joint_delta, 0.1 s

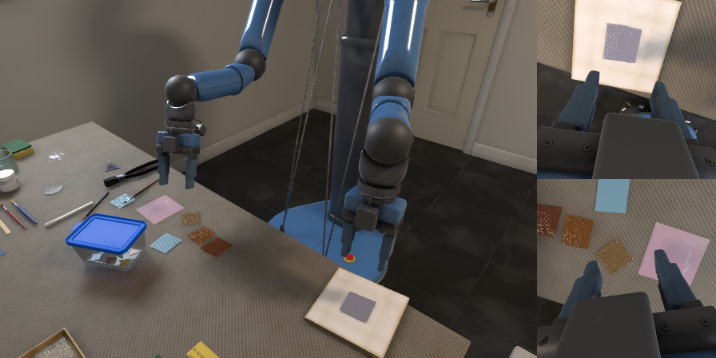R joints -15 30 70 5 -77 -12, 679 -39 105, 37 19 -91, 45 -89 0, 62. L joints 25 30 74 2 -95 -15, 600 449 109, 17 3 -98, 17 -99 0, 60. Torso joints 676. Camera 1071 669 602, -60 -59 -54, -68 73 -3

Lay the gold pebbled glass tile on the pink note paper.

R498520434541537409500 L502477571506449497500
